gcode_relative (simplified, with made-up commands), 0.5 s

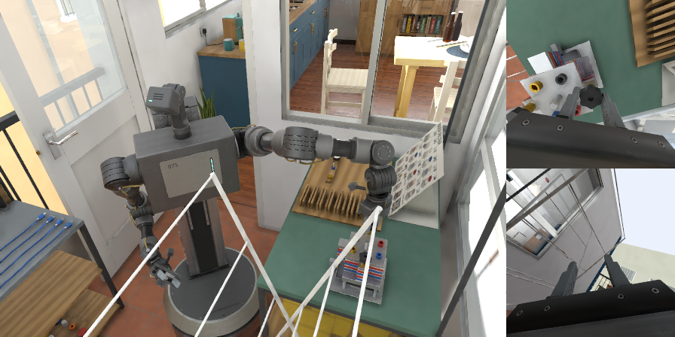R 344 -174 785, 81 19 55, -31 -67 68, 50. L 526 521 964, 0 0 -100, -29 96 0, 38. Base. Camera 1220 -90 1862, -77 23 -59, 33 94 -6

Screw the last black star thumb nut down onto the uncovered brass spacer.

T2 G91 G1 X0.3 Y-0.3 Z-0.2 A0.0 B0.0 C37.8 S53.1
